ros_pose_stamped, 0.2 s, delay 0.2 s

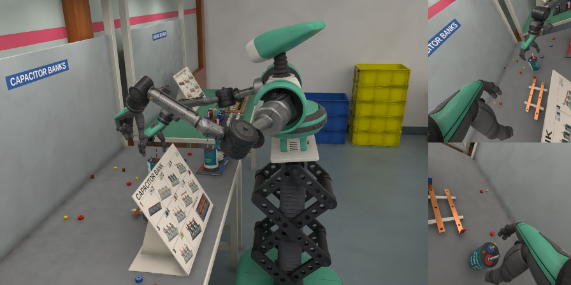R 592 46 143, 1 1 -100, 83 56 1, 81, tips 15 -1 124, 24 95 126, 6 94 126, -10 40 66, -21 40 59. L 519 418 345, 0 -1 -100, -76 65 -1, 73, tips 15 -3 125, 24 -91 126, 6 -91 126, -10 -40 66, -21 -39 59. Base. Camera 39 1565 784, 17 -92 -36, -99 -17 -3
right_pose: {position: {x: 0.5918, y: 0.0465, z: 0.1432}, orientation: {x: 0.471, y: 0.882, z: 0.006, w: 0.001}}
right_gripper: {position: 0.0807}
right_thumb: {thumb_x: 0.0152, thumb_y: -0.0011, thumb_z: 0.1244}
right_index: {index_x: 0.0241, index_y: 0.0946, index_z: 0.1256}
right_middle: {middle_x: 0.0062, middle_y: 0.0945, middle_z: 0.1256}
right_ring: {ring_x: -0.0099, ring_y: 0.0401, ring_z: 0.0658}
right_little: {little_x: -0.0212, little_y: 0.0396, little_z: 0.0594}
left_pose: {position: {x: 0.5190, y: 0.4180, z: 0.3450}, orientation: {x: 0.420, y: -0.908, z: 0.007, w: 0.001}}
left_gripper: {position: 0.0730}
left_thumb: {thumb_x: 0.0149, thumb_y: -0.0028, thumb_z: 0.1247}
left_index: {index_x: 0.0241, index_y: -0.0907, index_z: 0.1256}
left_middle: {middle_x: 0.0059, middle_y: -0.0909, middle_z: 0.1255}
left_ring: {ring_x: -0.0098, ring_y: -0.0405, ring_z: 0.0659}
left_little: {little_x: -0.0211, little_y: -0.0395, little_z: 0.0589}
base: {forward: 0.0000, left: 0.0000, turn_left: 0.000}

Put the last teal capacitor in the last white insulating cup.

right_pose: {position: {x: 0.5907, y: 0.0456, z: 0.1055}, orientation: {x: 0.494, y: 0.869, z: 0.006, w: 0.001}}
right_gripper: {position: 0.0803}
right_thumb: {thumb_x: 0.0153, thumb_y: -0.0011, thumb_z: 0.1245}
right_index: {index_x: 0.0241, index_y: 0.0948, index_z: 0.1256}
right_middle: {middle_x: 0.0062, middle_y: 0.0946, middle_z: 0.1256}
right_ring: {ring_x: -0.0099, ring_y: 0.0400, ring_z: 0.0657}
right_little: {little_x: -0.0213, little_y: 0.0396, little_z: 0.0591}
left_pose: {position: {x: 0.5191, y: 0.4182, z: 0.3447}, orientation: {x: 0.420, y: -0.908, z: 0.007, w: 0.001}}
left_gripper: {position: 0.0728}
left_thumb: {thumb_x: 0.0150, thumb_y: -0.0031, thumb_z: 0.1247}
left_middle: {middle_x: 0.0059, middle_y: -0.0910, middle_z: 0.1255}
left_ring: {ring_x: -0.0099, ring_y: -0.0405, ring_z: 0.0659}
left_little: {little_x: -0.0216, little_y: -0.0395, little_z: 0.0583}
